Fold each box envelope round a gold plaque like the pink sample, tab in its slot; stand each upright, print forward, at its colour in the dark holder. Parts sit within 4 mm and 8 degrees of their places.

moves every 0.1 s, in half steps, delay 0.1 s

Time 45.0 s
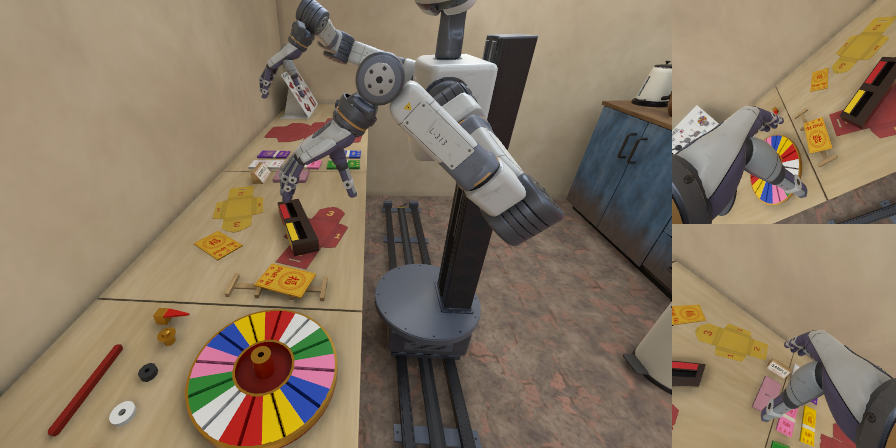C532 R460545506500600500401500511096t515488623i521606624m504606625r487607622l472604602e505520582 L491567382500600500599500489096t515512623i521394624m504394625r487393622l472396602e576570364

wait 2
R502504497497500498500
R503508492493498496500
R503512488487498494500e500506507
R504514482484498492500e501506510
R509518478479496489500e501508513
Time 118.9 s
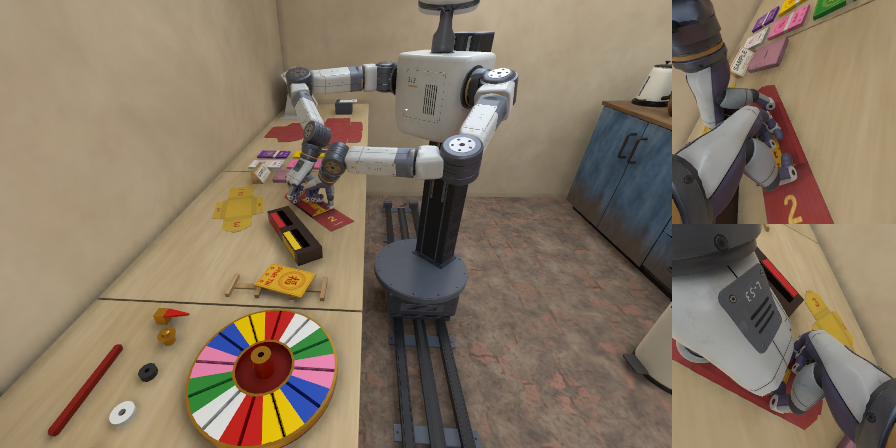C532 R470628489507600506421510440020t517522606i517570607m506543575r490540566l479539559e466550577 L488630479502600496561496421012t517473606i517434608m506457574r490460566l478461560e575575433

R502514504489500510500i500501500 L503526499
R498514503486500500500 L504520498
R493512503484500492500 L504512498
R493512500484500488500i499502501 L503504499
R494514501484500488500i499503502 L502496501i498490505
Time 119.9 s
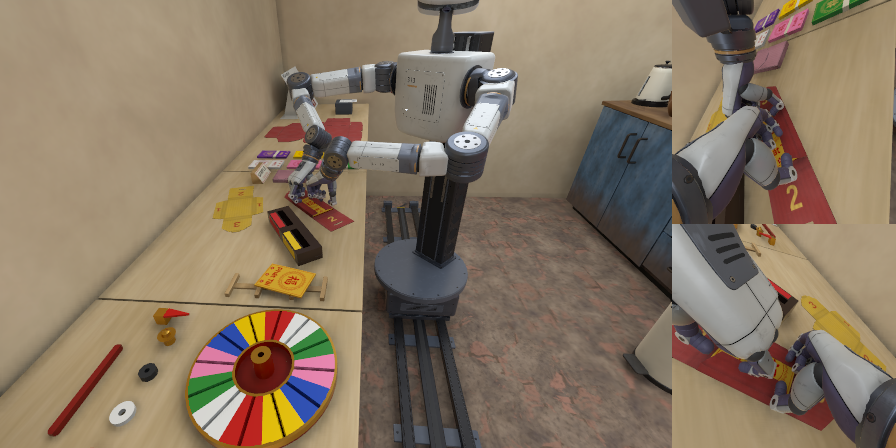C532 R471630490511598483420499440020t516522606i517570606m506543575r490540566l479539559e466555589 L491626475503600496560495420017t517473606i516426612m506457574r490460566l478461560e577572431

Ri499505503 L550500423512500507500i501506497
Rt501500502i499505503 L554512418512500507500e583512469
L544516433510500506500i500502499e566508477
Ri499505503 L522512462e537506490
L505506489
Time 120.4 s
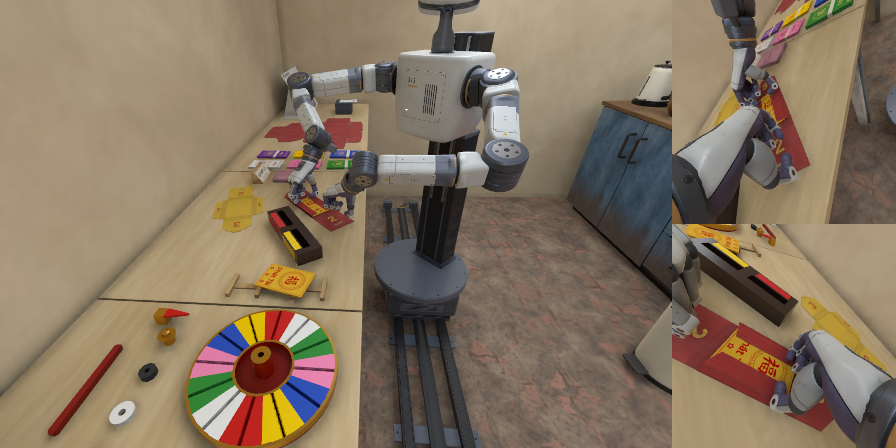C532 R471630490511598483420499439021t516522606i517572608m506543575r490540566l479539559e466555589 L503627458496600505560507421012t517472606i517434608m506457574r490460566l478461560e597576422

Rt501499501
hold
hold
hold
Rt501500501 L495504497
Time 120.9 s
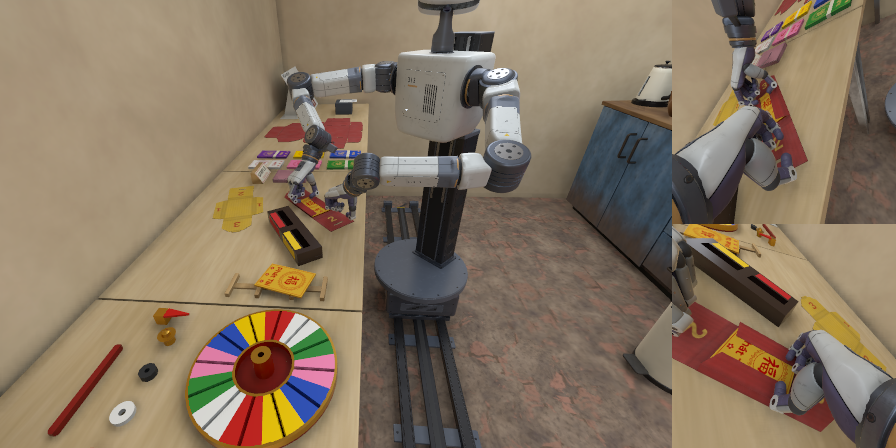C532 R471630489511598483420499439022t516521606i517573608m506543575r490540566l479539559e466555589 L503627458496600505560506421012t517473606i517434608m506457574r490460566l478461560e597576422

Ri499503502 L493504496
hold
hold
hold
L508508484502500501500
L515510472505500503500
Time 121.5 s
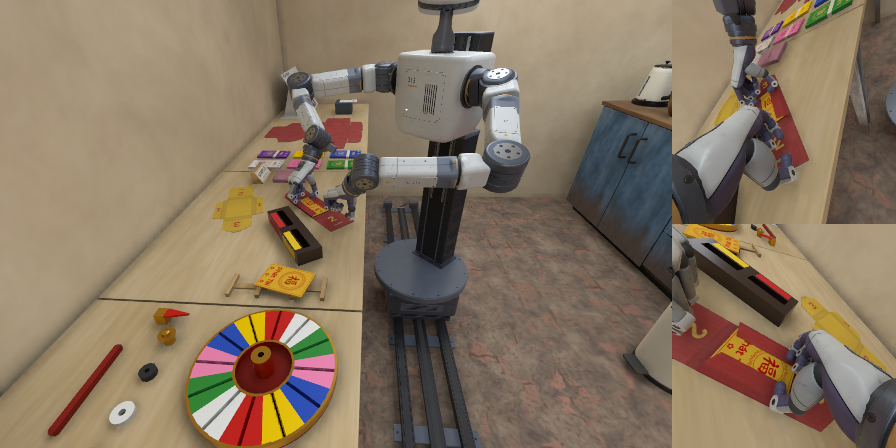C532 R471630489511598483421499439022t516521606i517573608m506543575r490540566l479539559e466555589 L503627457496600505560506421012t517473606i517434608m506457574r490460566l478461560e596576423

L514510473
Ri499502502 L506506490502500501500
hold
hold
Rt501501501
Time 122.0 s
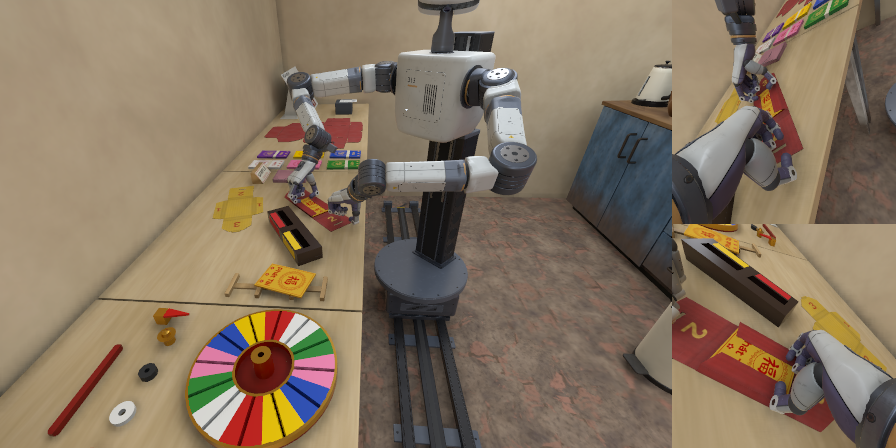C532 R471630489511598483421499439022t516521606i517573608m506543575r490540566l479539559e466555589 L505628454495600507560509421012t517473606i517434608m506457574r490460566l478461560e600577422

R501516503502502497500 L498502496
R503510507501506498500
R503506507
R501502506t501500501
R501500503i499500501
hold
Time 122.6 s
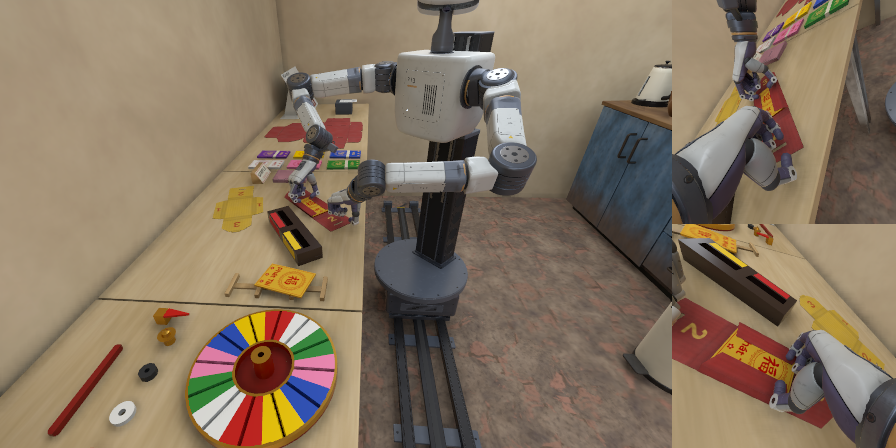C532 R472630490511598483419499441021t517523607i516574609m506543575r490540566l479539559e466556590 L505629453495600507560509421012t517473606i517434608m506457574r490460566l478461560e600577422

Rt500499500i500499500
Ri500499499
Rt500498500i500499499
Rt499498500i500499499
Ri500499499
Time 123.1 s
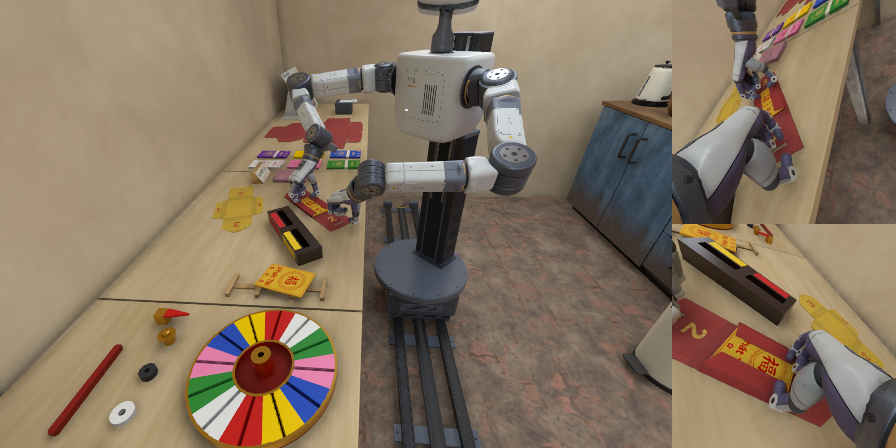C532 R472630490512598483419500441021t518522607i516573608m506543575r490540566l479539559e466555589 L505628453495600507560509421012t517473606i517434608m506457574r490460566l478461560e600577422

Rt499499499
hold
Ri500499500
Rt499500500
hold
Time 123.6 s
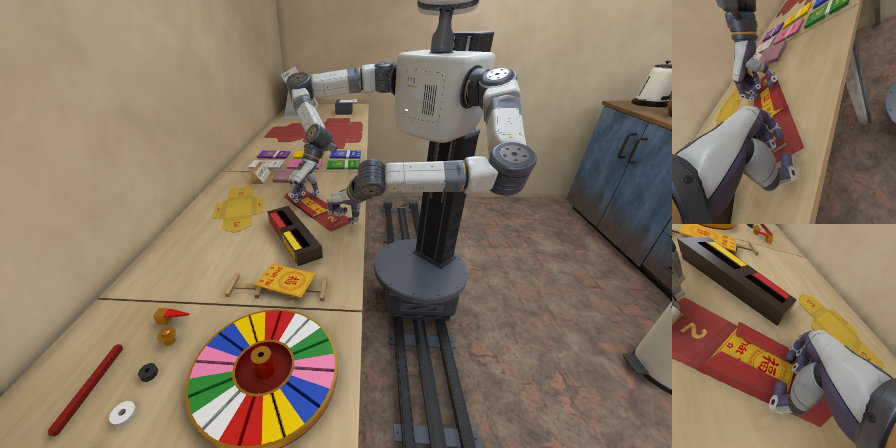C532 R472630490512598483419500441022t517521606i517572607m506543575r490540566l479539559e466555589 L505628453495600507560509421012t517473606i517434608m506457574r490460566l478461560e600577422

R500498500
R500494500
hold
Rt500501500
hold
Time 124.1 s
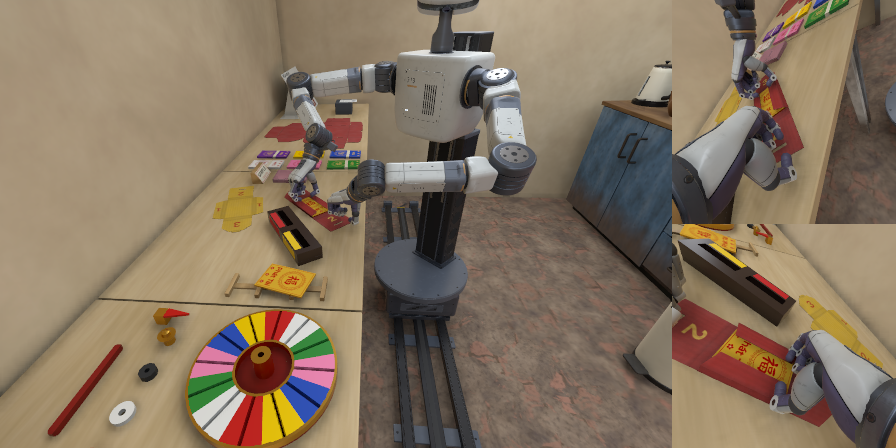C532 R472629490512598483419500441021t516521606i517572607m506543575r490540566l479539559e466555590 L505629453495600507560509421012t517473606i517434608m506457574r490460566l478461560e600577422

Ri499500500
Ri499501500
hold
R500500500
hold
R502498501t500500501
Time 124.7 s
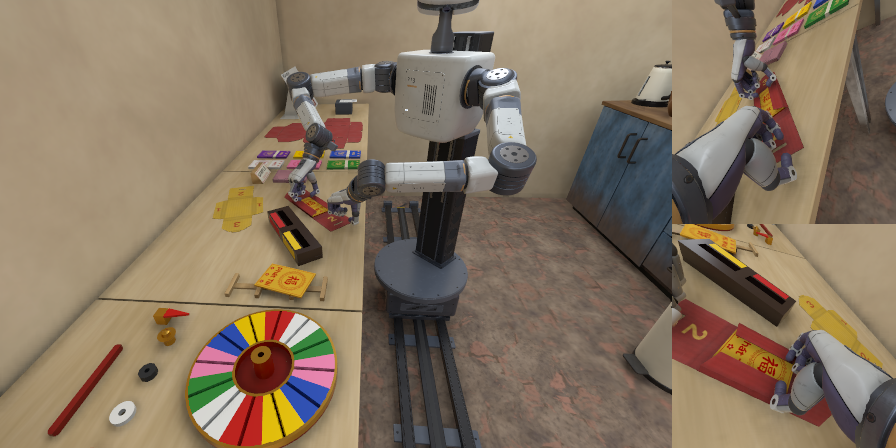C532 R472629490512598483419500441021t516522606i517572607m506543575r490540566l479539559e466555590 L505629453495600507560509421012t517473606i517434608m506457574r490460566l478461560e600577422

hold
R500500500i500500501
Rt501499500
hold
hold
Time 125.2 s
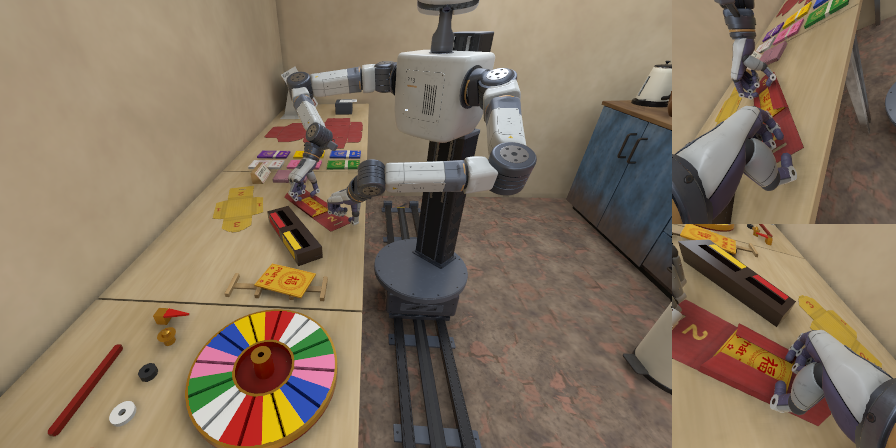C532 R472628490512598483419500441021t517522607i517572608m506543575r490540566l479539559e466555590 L505629454495600507560509421012t517473606i517434608m506457574r490460566l478461560e600577422

hold
hold
R503504502 L482492517497500498500
R505504503 L463484536493502496500
R503506502 L444480555493502493500
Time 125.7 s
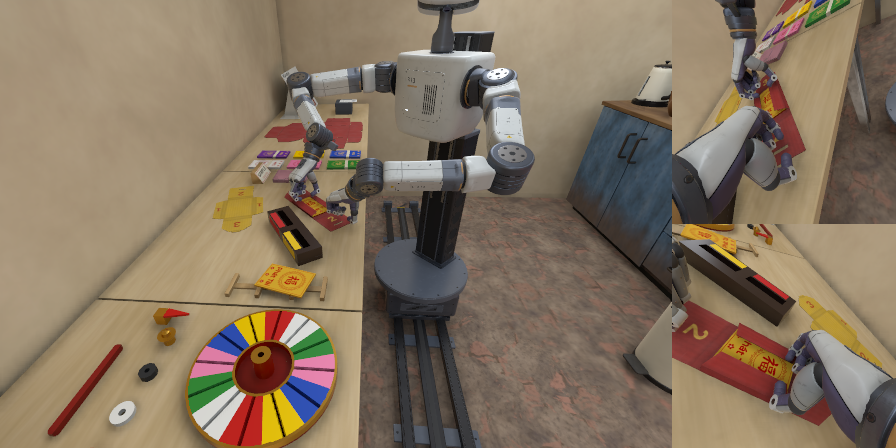C532 R472629491512598483419500441021t517522606i517572608m506543575r490540566l479539559e466555590 L502627457496600505560507420012t517473606i517434608m506457574r490460566l478461560e596576423

R501508503i500500499 L437482562489502491500e416476525
Rt499500500 L431490570489502491500e407478536
L433500569488502493500e410482543
L447512559490502494500e427492542
L462514542493500496500
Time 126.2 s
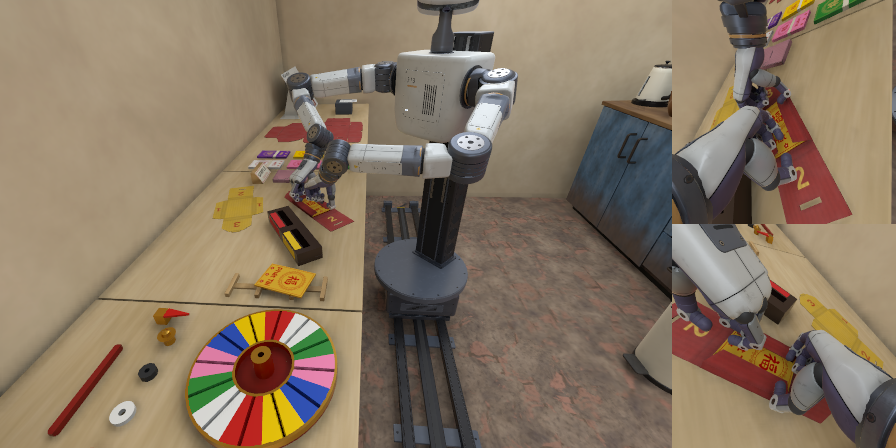C532 R473629491512598483419500441021t517522606i517572607m506543575r490540566l479539559e466556590 L486626472503600496559495419012t517473606i517434608m506457574r490460566l478461560e575572432

L479520522497500498500
L493522507
Ri499500501 L500522500
L502518501
L505510503
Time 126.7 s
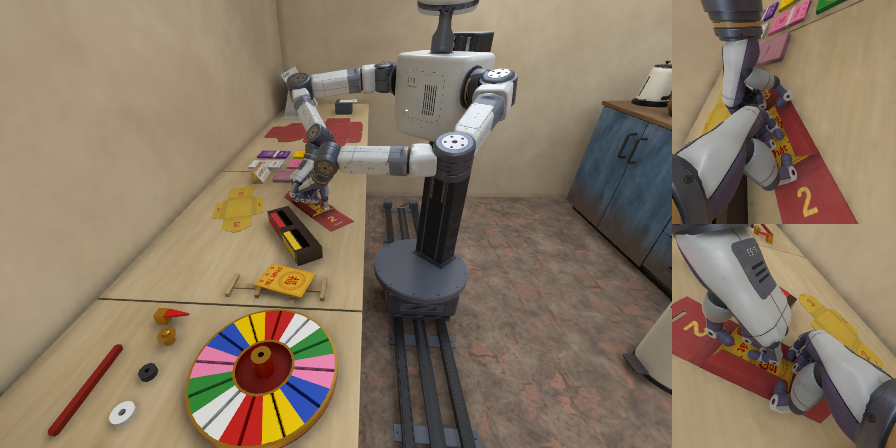C532 R473629491512598483419500441021t517522606i517572607m506543575r490540566l479539559e466556590 L484630475504600495559493419012t517473606i517434608m506457574r490460566l478461560e571573435

L508506505
L510504506
L512502507
L510502506i500500501
L508502505
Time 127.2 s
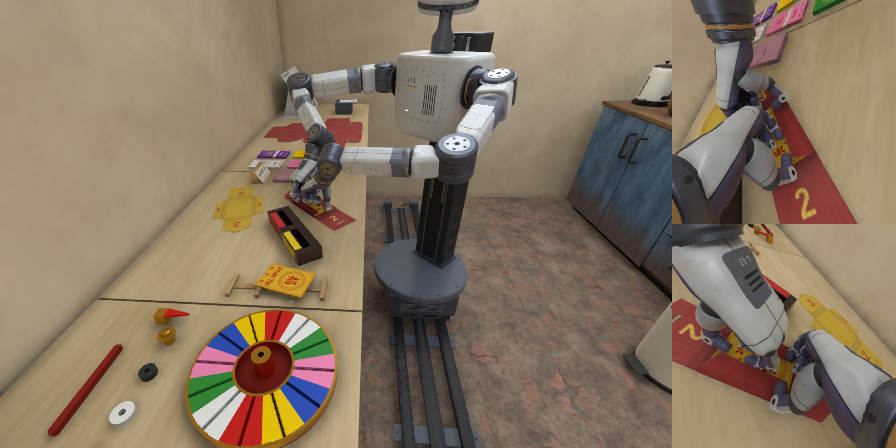C532 R473629491512598483419500441021t516522606i517572608m506543575r490540566l479539559e466556590 L486631477504600495559493419012t517473606i517434607m506457574r490460566l478461560e573574434

L507502504
L505504503
hold
hold
hold
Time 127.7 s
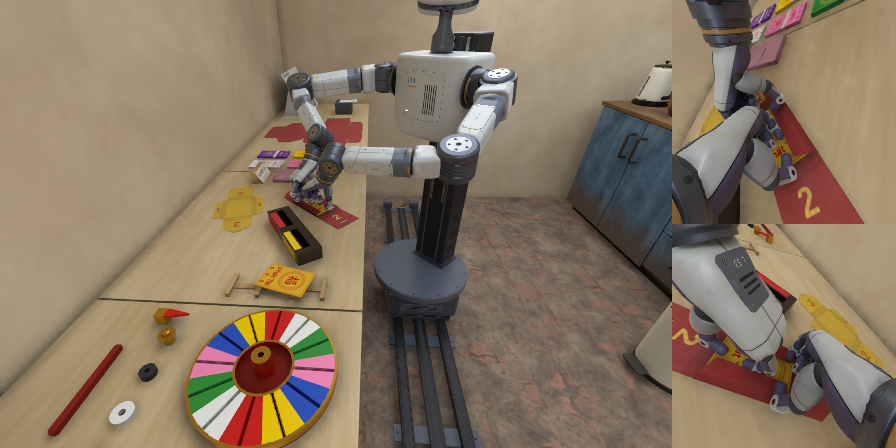C532 R473629491512598483419500441021t516522606i517572608m506543575r490540566l479539559e466556590 L487631477504600495559493419012t517473606i517434608m506457574r490460566l478461560e573574434

hold
R503502499502490497500i499501499 L502504501500490500500
R506502501505482492500 L502506501500482500500
R505504503508486491500 L502508501500486500500
R502506501509494489500e499482487 L503512499
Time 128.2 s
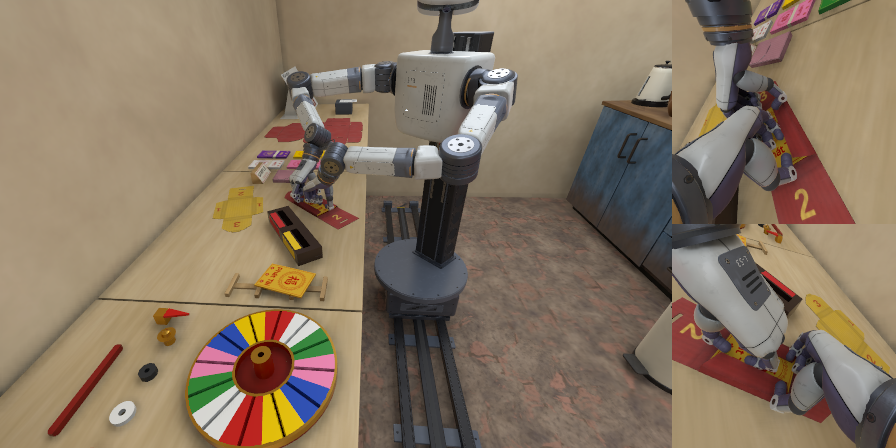C532 R474630491517598488424505435021t516522606i517573607m506543575r490540566l479539559e466554590 L487631478504600495565494424012t517473606i518435607m506457574r490460566l478461560e575575433

R501508498508498491500 L501514498
Ri499500501 L502514497i499499502
R500508500502500497500 L504514498i499498502
L506514501i499498503
Ri499500502 L508514503
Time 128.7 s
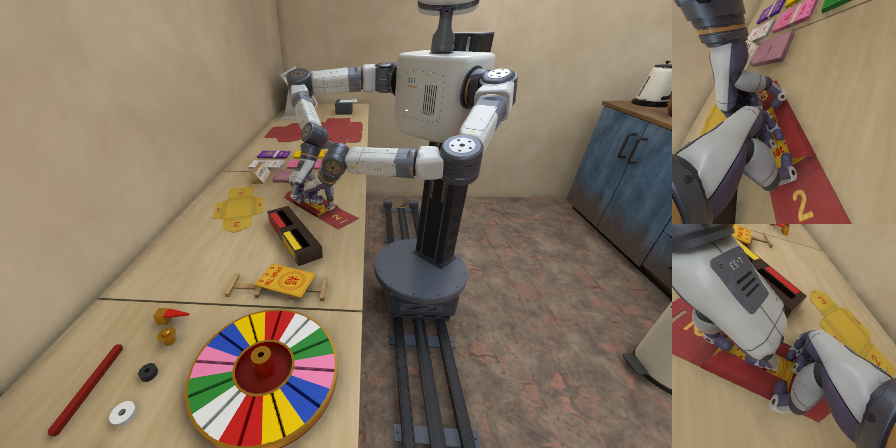C532 R474630491520597490425509435021t516522606i517572606m506543575r490540566l479539559e465552589 L487631478503600496566495425012t517472606i518435606m506457574r490460566l478461560e575575432

L510514504498500496500i499498503
L510514504
L510516506t501499501i499498503
Ri499501502 L510516506
L510516506e501496498
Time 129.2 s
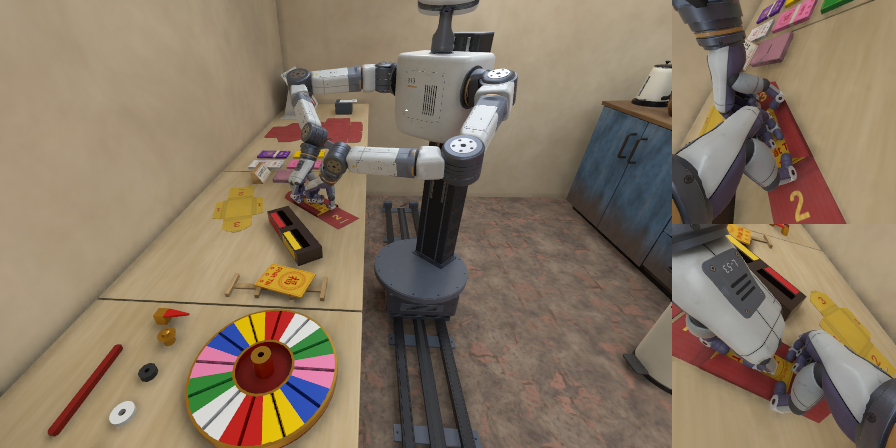C532 R474630491520597490425509435021t516522606i517571607m506543575r490540566l479539559e465552589 L488631479504600496566494425011t517472607i517435607m506457574r490460566l478461560e576575432

Li499497503
hold
Ri499502502 L506516501
Li499497504
hold
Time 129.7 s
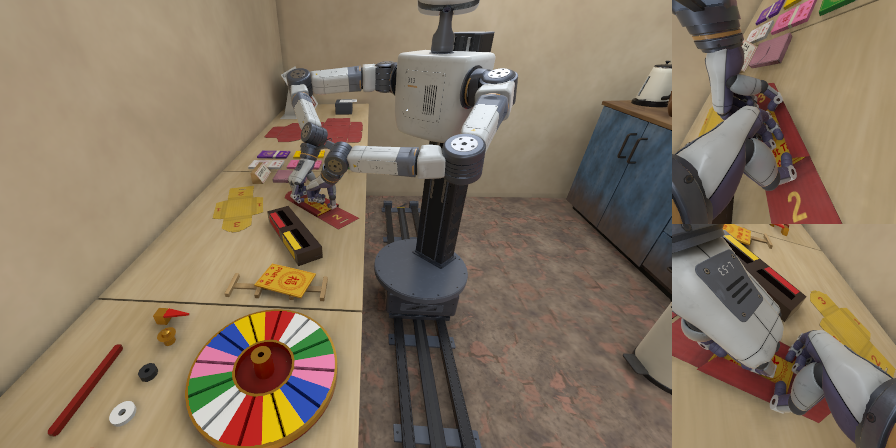C532 R474629491520597490425509435021t516522606i517571607m506543575r490540566l479539559e465552589 L489631479504600496566494425011t517472607i517434607m506457574r490460566l478461560e576574432

hold
Lt501500499
R502510501500500500500i499503502
R505510503495500508500 Lt501501499
R507510504490500513500
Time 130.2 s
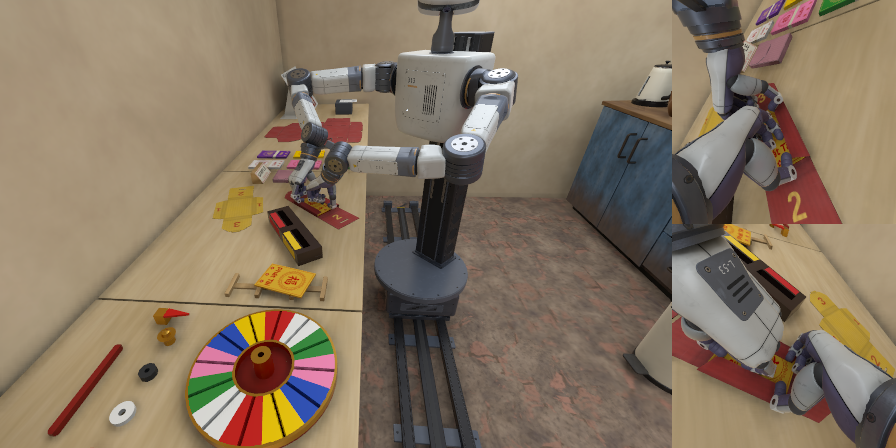C532 R474629492519598489425508435021t516522606i517572608m506543575r490540566l479539559e465552589 L489631479504600496566494425011t517472606i517434608m506457574r490460566l478461560e576574432

R505510503492500509500 L503514502
R502512501 L502512501t501500500
R500514500 L500508500
R500516500i499500500 L498504499t499500501
Rt501499501 L497498498498500499500t499500500
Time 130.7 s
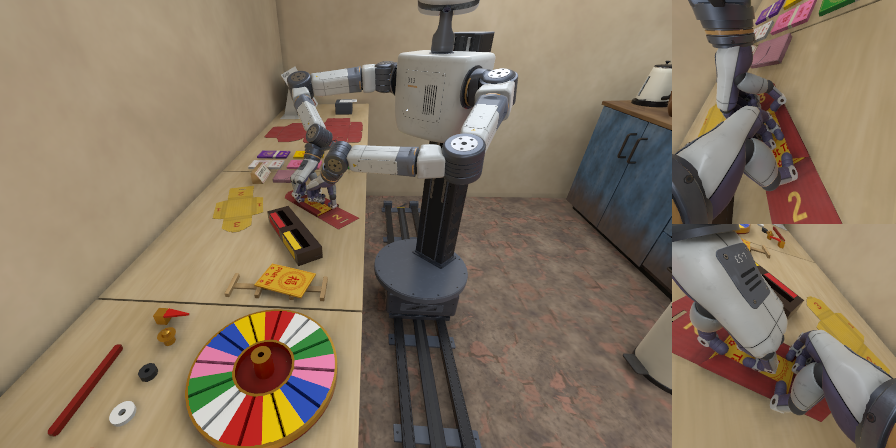C532 R474630492513598485425500434021t516522606i516573608m506543575r490540566l479539559e466555591 L489630479504600495566494425012t518472606i517434609m506457574r490460566l478461560e576574432

Ri499500500 L495490497i499497501
Ri500499500 L493480496
L499476490500500500500i500500498
L515478476503500502500i500502498
R502514501500500500500t500499502 L535486458507500504500
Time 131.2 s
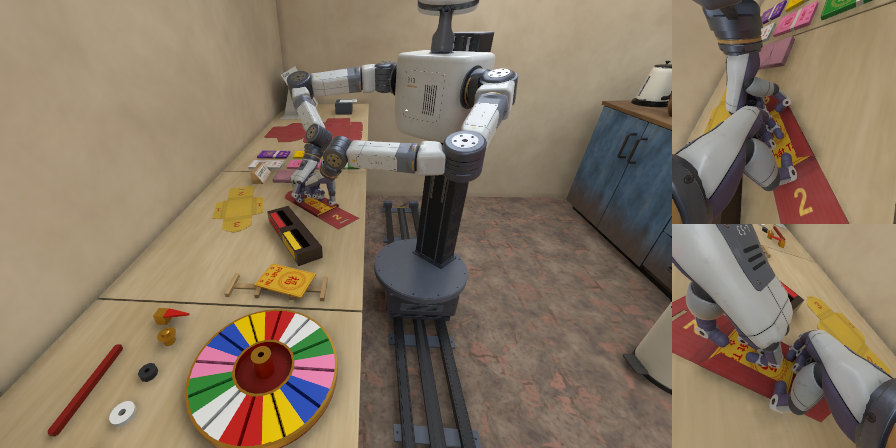C532 R474630492513598485425500434021t517522605i517573608m506543575r490540566l479539559e466555591 L490626477504600495566494425013t517473606i517432609m506457574r490460566l478461560e577572430

L553492441509500508500i500502499
Rt500499503 L563500433511500509500
L568510429511500509500e595510465
Ri500499500 L563520433510500506500
Rt500498503 L550520446508500505500
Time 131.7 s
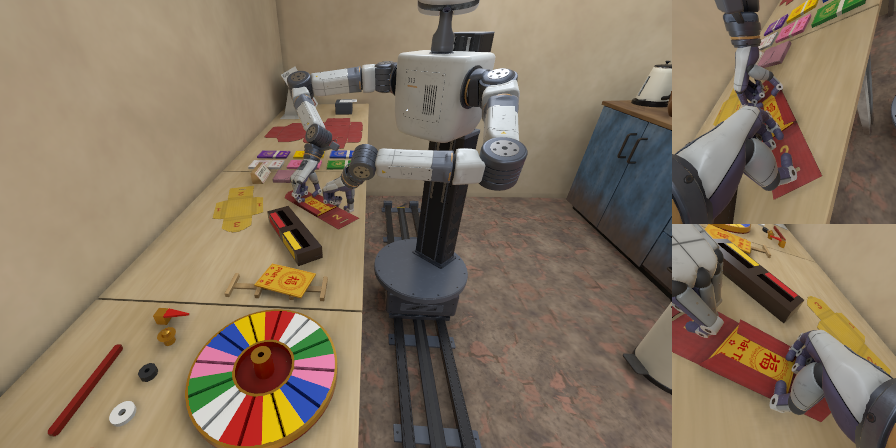C532 R474630492514598485425500434020t517522606i517572608m506543575r490540566l479539559e466555592 L505626462496600504566505425012t517473606i517433608m506457574r490460566l478461560e599574421

L534516465507500504500
L516510482
hold
hold
Rt500497503
hold
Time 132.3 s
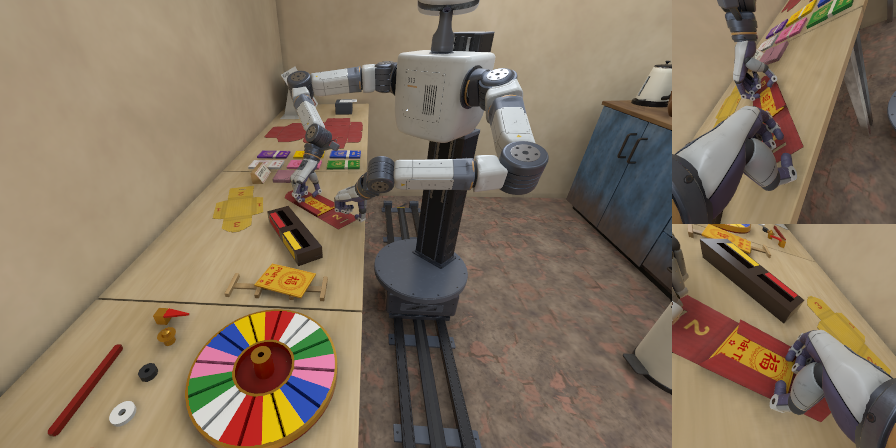C532 R474630492514598485425500434020t517522606i517572608m506543575r490540566l479539559e466554591 L510628457494600507566509425012t517473606i517433608m506457574r490460566l478461560e605576420

L497508501497500498500
L496518502492500495500
Ri500501500 L496522502493500493500
L496520502
L496514502
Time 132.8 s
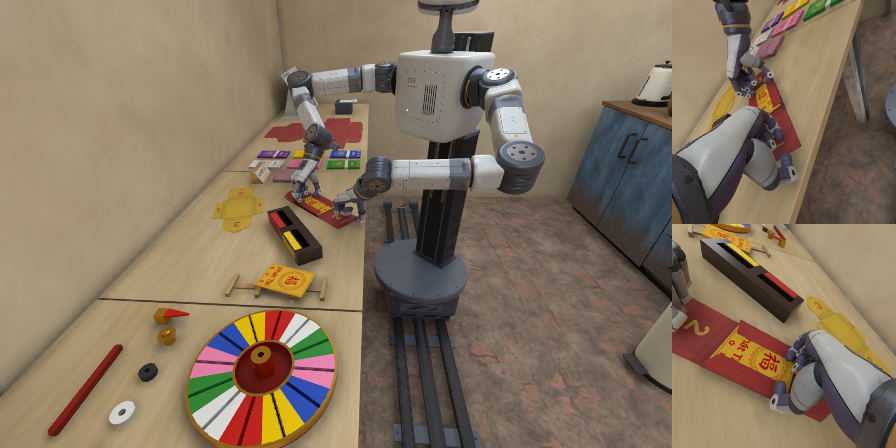C532 R474630492514598485425500434020t517522606i517572608m506543575r490540566l479539559e466554591 L509631457498600503566504425012t517473606i517433608m506457574r490460566l478461560e603576421

Rt500497503i500501500 L495508504
L494504506
L494504506
L496498502
Rt500496503 L496492502t500499500
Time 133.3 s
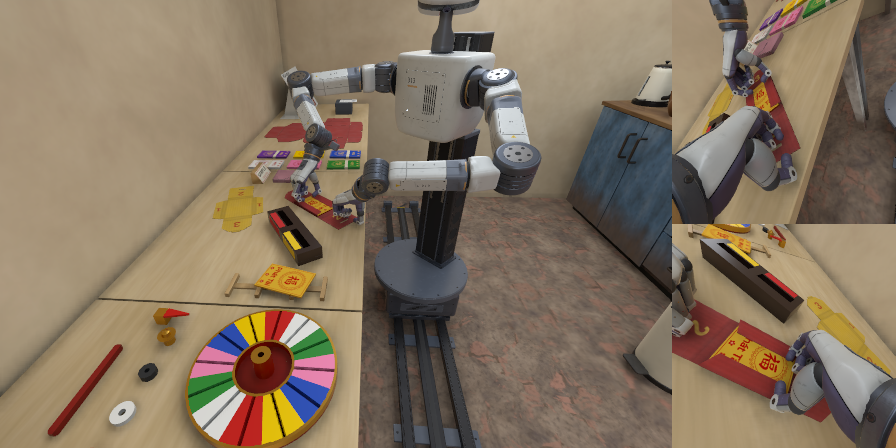C532 R474630492514598485425500434021t517522607i517572607m506543575r490540566l479539559e466554591 L509632458498600503566503425013t517473606i517435607m506457574r490460566l478461560e602577421

L496482502
Rt500496502 L496474502t500498500
Ri499500500 L492468505
L491464506503500502500t501497499e496482495
L488460511504502505500
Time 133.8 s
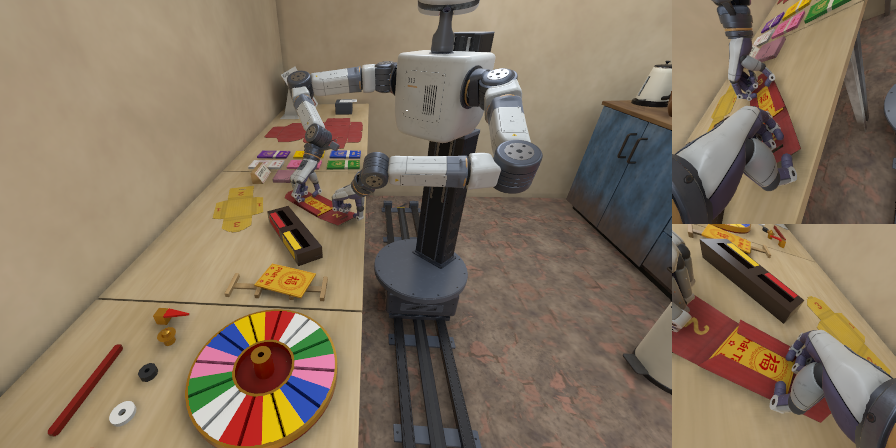C532 R474630492514598485425500434021t516521606i517572607m506543575r490540566l479539559e466554591 L508627459498600503566504425014t517474607i517434608m506457574r490460566l478461560e602574420

L486458515506502506500
L481458519509500508500
Rt501497503 L478460524511500509500t500496499
L473462528511500509500t500496499
L472466530511500509500t500496499
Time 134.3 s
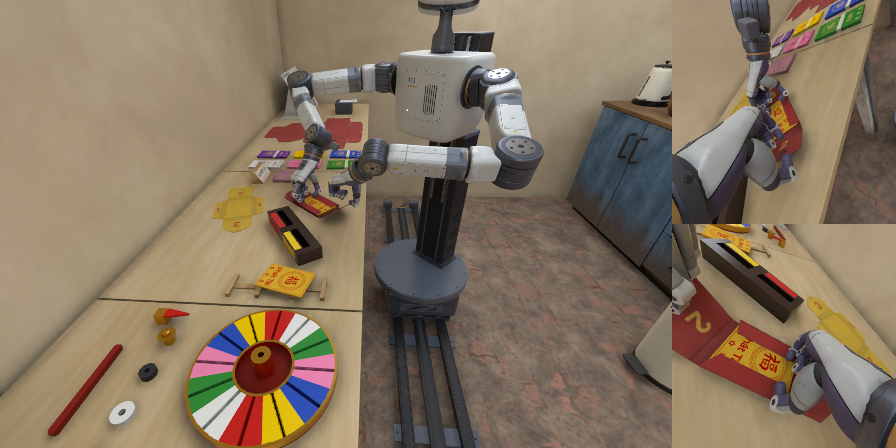C532 R474630492514598485425500434021t516521606i517572607m506543575r490540566l479539559e466554591 L504616463491599509565513425012t517473606i517434608m506457574r490460566l478461560e600572420

L487480513513500510500
L507496488513500510500
Ri499501501 L526518466513500510500t500502501
R504516500 L533540459513500510500
Rt500497502 L531560462512500507500e549532505
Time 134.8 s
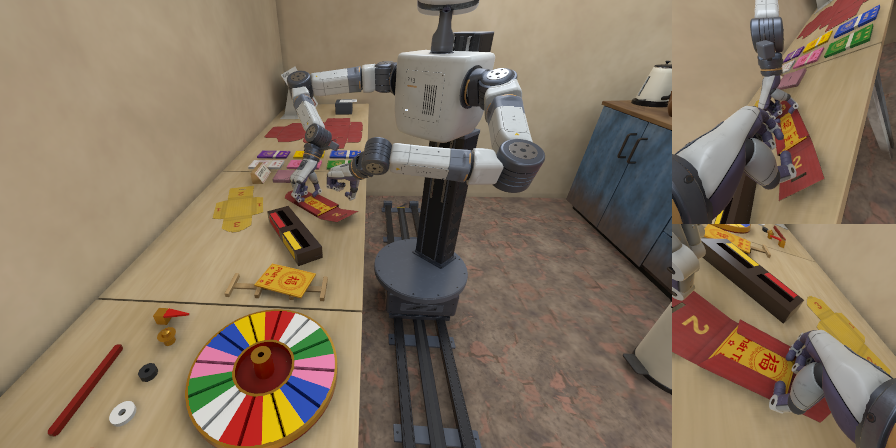C532 R474630492514598485425500434021t517521607i517572608m506543575r490540566l479539559e466554591 L505614463483597519563526427010t517470606i517434608m506457574r490460566l478461560e607577420

L524568470510500506500
Rt500497502 L512562481506500506500
L504556490504500505500
Ri500499500 L497538501
L491518506
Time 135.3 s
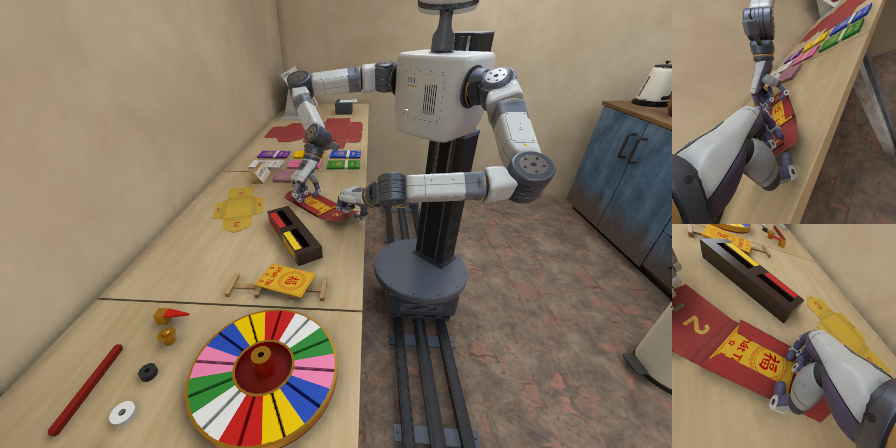C532 R474630492514598485425500434021t517522606i516573608m506543575r490540566l479539559e466554591 L509629458478594525562534429011t517472607i517434608m506457574r490460566l478461560e612585423

L489496510
L488484511498500496500
Ri500500499 L486474515496500495500
Rt500498502 L482470517494500494500
L478470524494500494500
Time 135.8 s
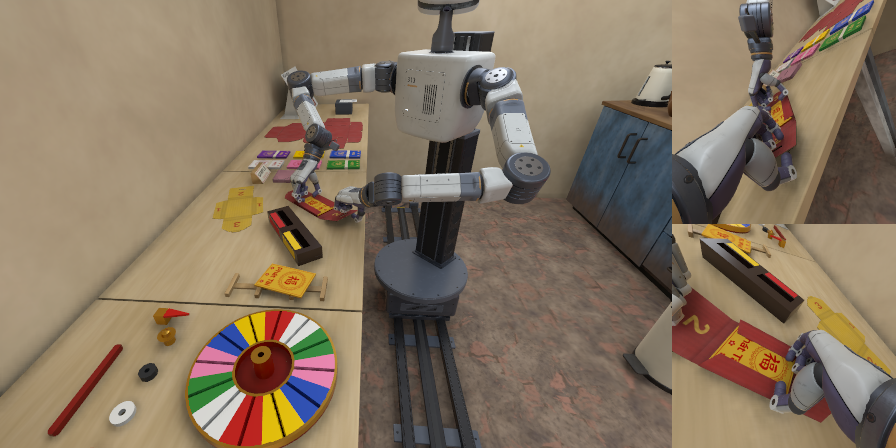C532 R474630492514598485425500434021t516521606i517572607m506543575r490540566l479539559e466554591 L506626461480595524562531428011t517472607i517434608m506457574r490460566l478461560e608583422

L473472528495500497500e465476495
L471478531497500498500
L472482530
L475484525
Ri500500501 L479482522503500502500
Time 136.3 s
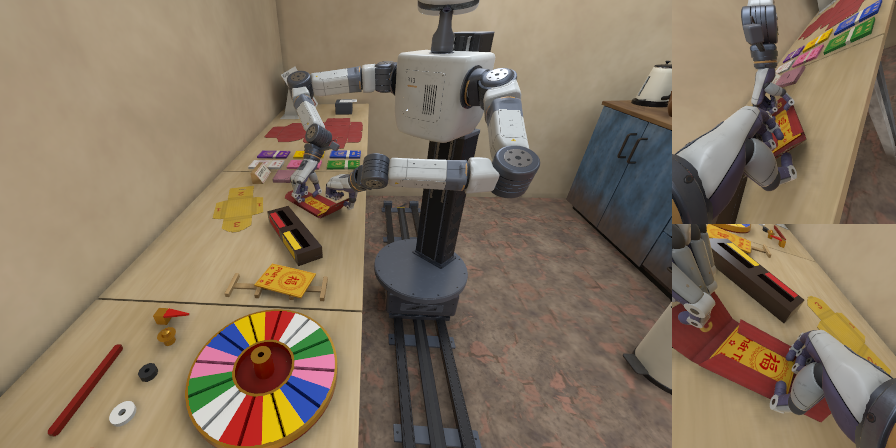C532 R474630492514598485425500434021t516522606i517572607m506543575r490540566l479539559e466554591 L501621467482596520563527427011t517472607i517434608m506457574r490460566l478461560e602579422

L480478521507500504500
Rt501498502 L480478521509500508500t500501499
L477478521514500511500
L475478525518500516500t500500499
Ri499501500 L472478530525500520500
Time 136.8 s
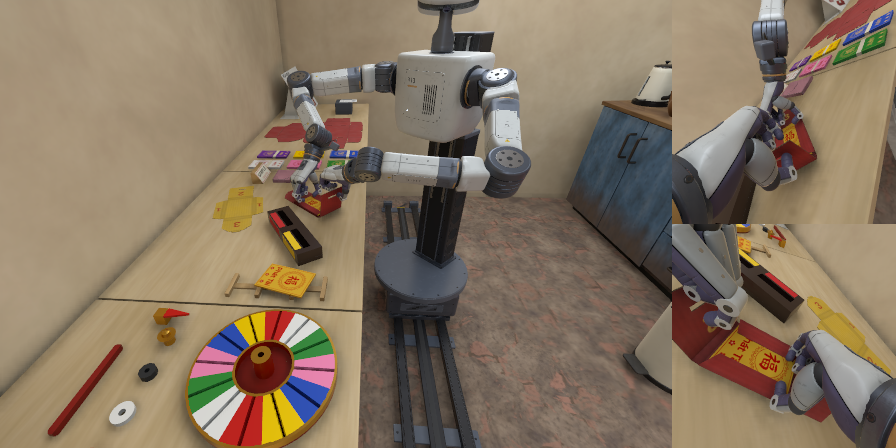C532 R474630492514598485425500434021t517522606i517572608m506543575r490540566l479539559e466554591 L495614474476593528561537430013t518473606i517434608m506457574r490460566l478461560e598582425

L470482533527500524500
L476490523522500518500
hold
hold
hold
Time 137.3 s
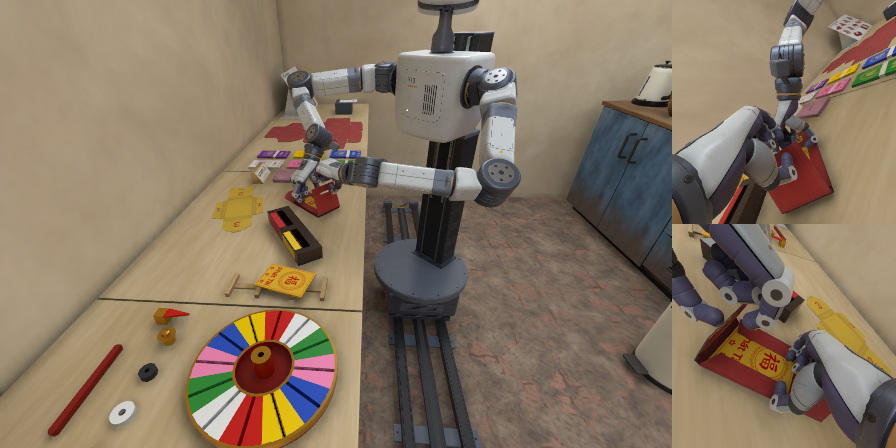C532 R474630492514598485425500434021t517522606i517572608m506543575r490540566l479539559e466554591 L489610480464583542554556437012t518472606i517434608m506457574r490460566l478461560e597590429

hold
hold
L500502500t499499501
L502502501
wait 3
L488506511517500515500t501500500
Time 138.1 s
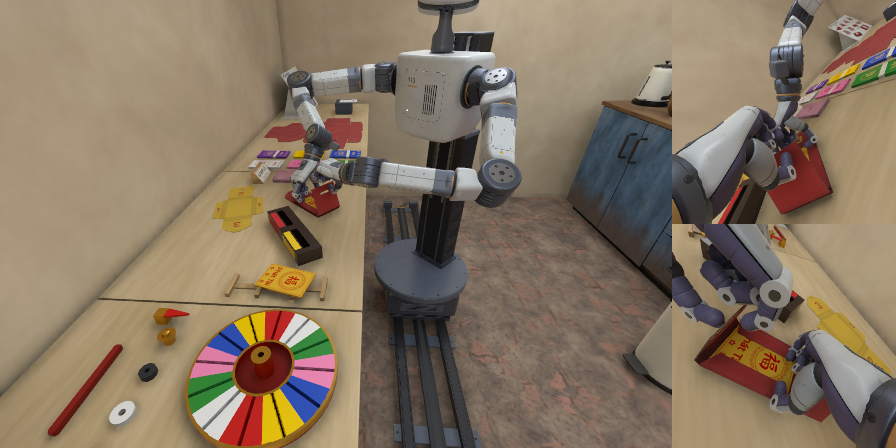C532 R474630492514598485425500434021t517522606i517572608m506543575r490540566l479539559e466554591 L490611480464583542554556437011t516472607i517434608m506457574r490460566l478461560e598590429

L479510522531500526500
L477524526525500520500e496562547
L479534518e489530529
L490542508493500496500t500501500
L499546497483500485500
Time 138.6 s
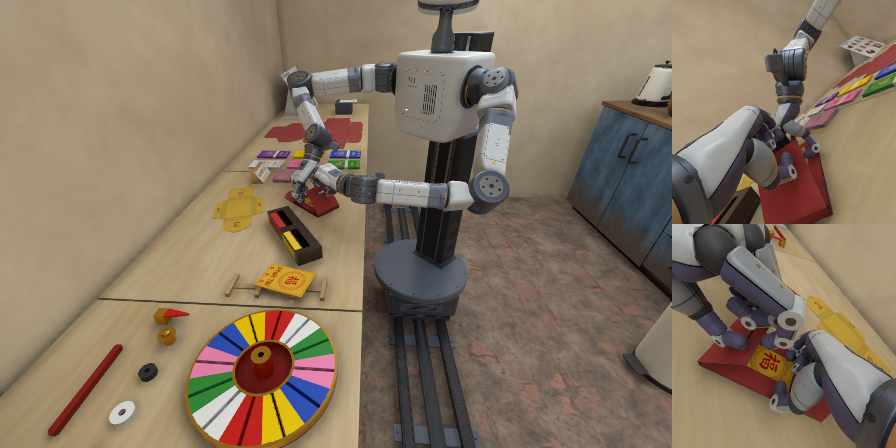C532 R474630492514598485425500434021t517522606i517572608m506543575r490540566l479539559e466554591 L486616486455573552547569445011t517471607i517434608m506457574r490460566l478461560e596600437

L508540486478500479500
Ri500500501 L513534480474498477500
L515528479472500478500
L515524479473500479500
L518518476480500483500
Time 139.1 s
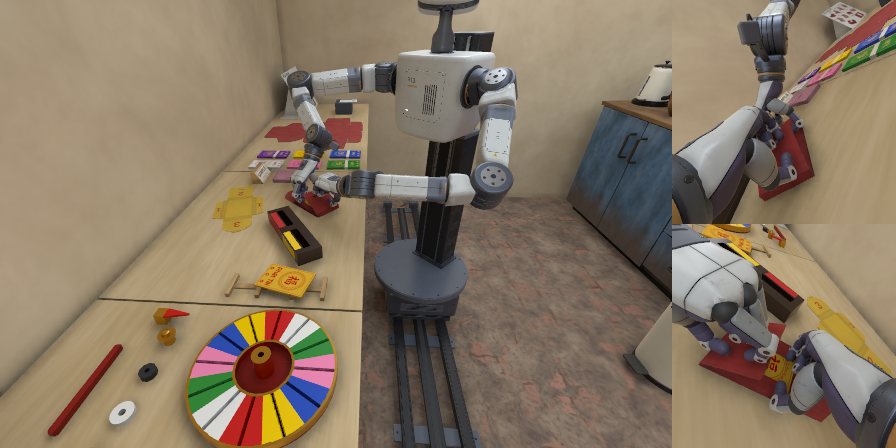C532 R474630492514598485425500434021t517522606i517572608m506543575r490540566l479539559e466554591 L490625481470589534558546433012t517472607i517434608m506457574r490460566l478461560e595590430

Rt500497502 L520514475489500488500
Ri499500500 L518518478493500493500e510484487
L511524486493500493500
L501518494491500492500
Ri500500499 L496510500491500492500
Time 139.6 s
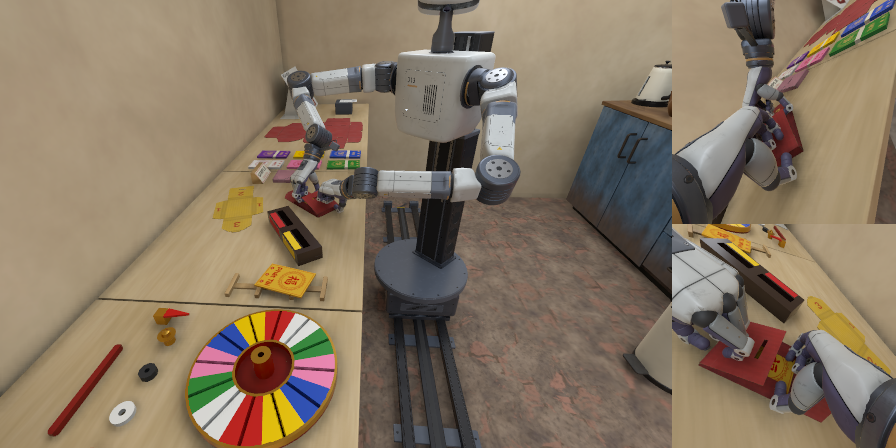C532 R474630492513598485425500434021t517521605i517572608m506543575r490540566l479539559e466554591 L494629476477594526561535429012t517472607i517434608m506457574r490460566l478461560e596586427

L493504503493500493500
Rt500498502 L494504506494500494500
L495506504493500493500
L499510502491500492500
L499512497493500493500
